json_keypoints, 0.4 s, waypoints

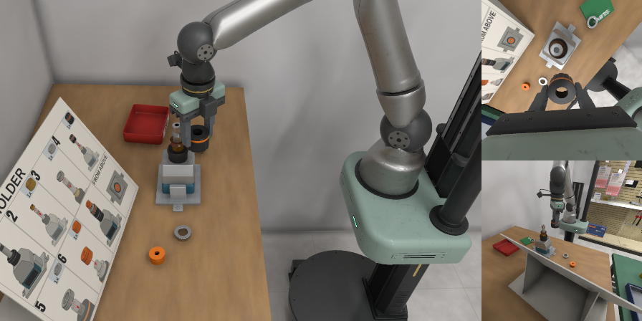R 530 42 217, 0 0 -100, -78 -63 0, 51. Camera 528 818 868, -9 -73 -68, -100 6 7
{"arm": {"points": [530.6, 42.1, 336.7, 558.0, 64.3, 216.6, 502.8, 19.8, 216.8]}}

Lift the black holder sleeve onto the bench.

{"arm": {"points": [474.3, 103.8, 212.8, 497.8, 123.1, 92.8, 450.5, 84.9, 92.8]}}
